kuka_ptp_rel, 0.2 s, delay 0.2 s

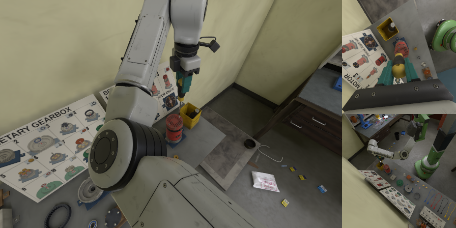R joints -48 74 60 79 -66 -115 -131, 872 107 355, 0 0 -100, -94 -33 0, 31. Torso joints 586. Base. Head -6 52. Camera 517 187 650, 61 -6 -79, -10 -99 0

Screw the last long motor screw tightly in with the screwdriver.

PTP_REL {A1 -1.15, A2 2.15, A3 4.47, A4 -0.39, A5 -3.55, A6 3.51, A7 6.29}
GRIP(21.5)
